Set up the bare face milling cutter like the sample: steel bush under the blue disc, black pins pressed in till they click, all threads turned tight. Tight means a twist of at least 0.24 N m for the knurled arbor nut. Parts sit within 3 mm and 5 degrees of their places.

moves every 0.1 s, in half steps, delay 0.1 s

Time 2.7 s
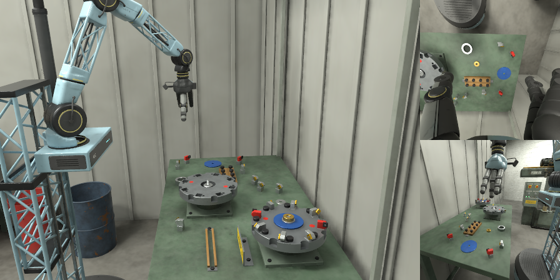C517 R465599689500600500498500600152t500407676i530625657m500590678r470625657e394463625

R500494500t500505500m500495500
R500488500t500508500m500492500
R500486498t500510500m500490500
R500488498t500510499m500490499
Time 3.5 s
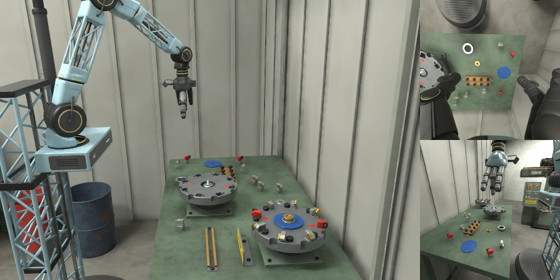C517 R465596688500600500498500600123t500424676i530625657m500571678r470625657e392462623

R498522482t500507500m500488500
R497528477t500508500m500488500
R495534475t500508499m500488500
R496540471t500509500m500489500
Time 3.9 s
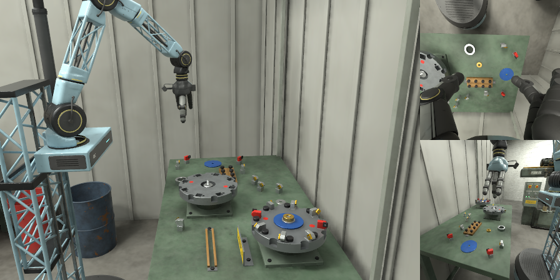C517 R464601684500600500498500600101t500432676i530625657m500556678r470625657e393463623

R496544469t500509500m500489500
R496548467t500509500m500489500
R496550469t500509500m500488500
R496550469t500509500m500488500
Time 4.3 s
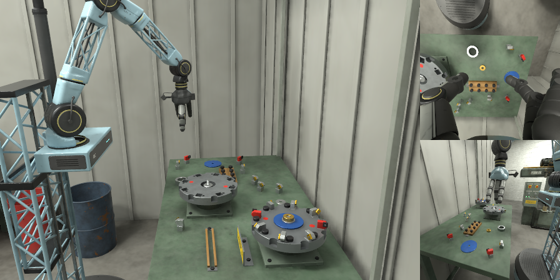C517 R463613677500600500498500600075t500443676i530625657m500541678r470625657e397464623

R494552467t500509500m500495500
R496552467t500510500m500495500
R496552469t500511500
R496552469t500512500
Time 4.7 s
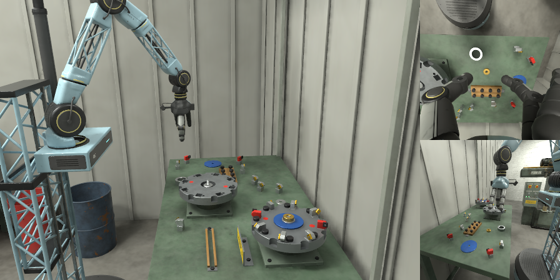C517 R462623671500600501498499600059t500452676i530625657m500535678r470625657e400466624

R496552469t500512500
R496552471t500507498i500498502m500487497r500498502
R496554473498498500500t500501500i500501500m500499500r500501500
R496554473t500502500
